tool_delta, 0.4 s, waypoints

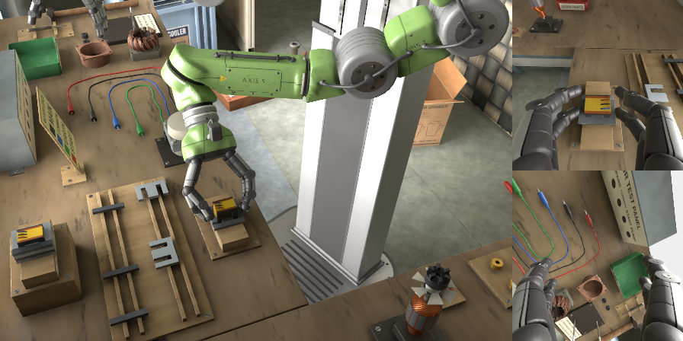R -417 521 1051, -20 98 -7, -98 -20 2, 126, tips 18 -74 147, 18 74 147, -18 74 147, -18 -74 147. L -51 639 595, 27 67 -69, -94 1 -35, 48, tips 18 32 146, 18 -32 147, -18 -34 147, -18 34 147. Base. Camera 695, 0 68 73, 100 0 0

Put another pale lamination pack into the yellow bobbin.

R500500500 L500500501500500500517t500508500i500491500m500506498r500493498
